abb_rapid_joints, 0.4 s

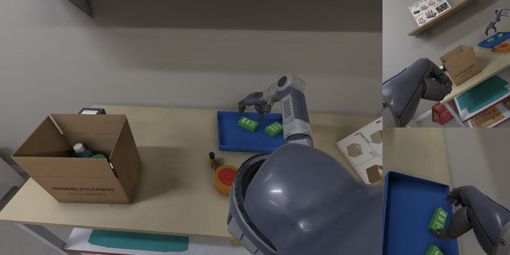R joints 90 62 -39 58 62 -79 -62, 358 -716 140, 3 -25 -97, 100 8 1, 76, tips 15 1 124, 21 92 125, 4 93 125, -13 93 122, -27 93 108. L joints 84 76 -51 83 131 -95 -41, 397 341 353, 9 -50 -86, -51 72 -47, 0, tips 15 -41 123, 21 -51 125, 5 -50 125, -13 -51 122, -28 -53 109. Torso joints 611. Base. Head -45 41. Camera 92 -61 631, 53 -54 -65, -71 -70 0
T_ROB_R: MoveAbsJ [89.6,62.3,-39.2,58.1,62.0,-78.7,-62.2], vmax, fine, tool0;
T_ROB_R: g_MoveTo 76.5;
T_ROB_R: Set_thumb [15.1,1.1,124.1];
T_ROB_R: Set_index [20.8,92.4,125.2];
T_ROB_R: Set_middle [3.7,92.7,125.0];
T_ROB_R: Set_ring [-12.9,92.7,121.9];
T_ROB_R: Set_little [-27.4,93.1,107.8];
T_ROB_L: MoveAbsJ [83.9,75.7,-50.6,83.4,131.3,-95.3,-41.4], vmax, fine, tool0;
T_ROB_L: g_MoveTo 0.0;
T_ROB_L: Set_thumb [14.6,-41.1,123.3];
T_ROB_L: Set_index [21.0,-51.1,125.4];
T_ROB_L: Set_middle [4.5,-49.5,124.6];
T_ROB_L: Set_ring [-12.6,-50.9,121.9];
T_ROB_L: Set_little [-27.9,-52.6,109.0];
Set_torso [610.6];
Set_base [0.0,0.0,0.0];
Set_head [-45.3,40.7];

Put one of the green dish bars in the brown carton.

T_ROB_R: MoveAbsJ [88.8,69.0,-36.4,33.4,63.5,-67.8,-75.9], vmax, fine, tool0;
T_ROB_R: Set_index [20.8,92.6,125.2];
T_ROB_R: Set_middle [3.7,92.9,125.0];
T_ROB_R: Set_ring [-12.9,92.9,121.9];
T_ROB_R: Set_little [-27.5,94.1,107.7];
T_ROB_L: Set_thumb [14.8,-43.5,123.0];
T_ROB_L: Set_index [21.2,-48.2,124.3];
T_ROB_L: Set_middle [4.6,-48.5,124.3];
T_ROB_L: Set_ring [-12.6,-51.3,121.9];
T_ROB_L: Set_little [-27.9,-53.0,109.0];
Set_base [0.1,0.0,0.0];
Set_head [-45.2,40.8];
